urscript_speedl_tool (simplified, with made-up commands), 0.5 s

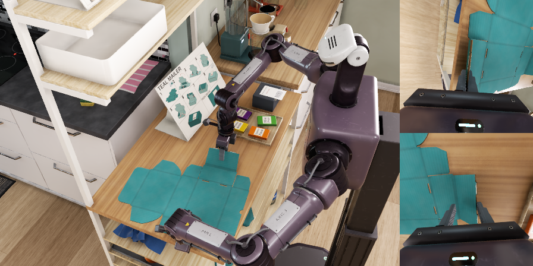R 41 1306 1209, -7 100 -5, 32 7 94, 50. L -97 1321 805, 8 90 42, 29 -42 86, 3. Base. Camera 1374, -3 70 72, 100 5 0

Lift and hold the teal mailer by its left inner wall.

right: speedl(in_tool([-0.001, -0.042, 0.007, 0.00, 0.00, 0.00]), a=5)
right: rq_move(140)
left: speedl(in_tool([-0.001, -0.014, 0.006, -0.25, -0.01, -0.01]), a=5)
left: rq_move(254)
set_base([0.000, 0.000, 0.000])
